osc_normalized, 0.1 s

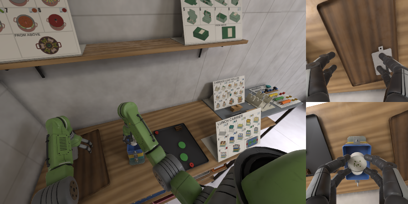R 519 -41 1057, 0 0 -100, 16 99 0, 31, tips 19 -22 147, 18 25 146, -18 24 146, -18 -22 147. L 589 289 1000, 0 0 -100, 15 99 0, 106, tips 18 61 146, 18 -61 146, -18 -61 147, -18 61 147. Base. Camera 115 -26 1689, 72 -25 -65, -32 -95 0

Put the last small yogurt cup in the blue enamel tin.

[0.000, 0.000, -0.026, 0.000, 0.000, 0.000, 0.74, 0.000, 0.000, 0.000, 0.000, 0.000, 0.000, 0.000, 0.000, 0.000, 0.000, 0.000, 0.000, 0.000, 0.000, 0.000, 0.000, 0.000, 0.000, -0.68, 0.000, 0.000, 0.000, 0.000, 0.000, 0.000, 0.000, 0.000, 0.000, 0.000, 0.000, 0.000, 0.000, 0.000, 0.000]
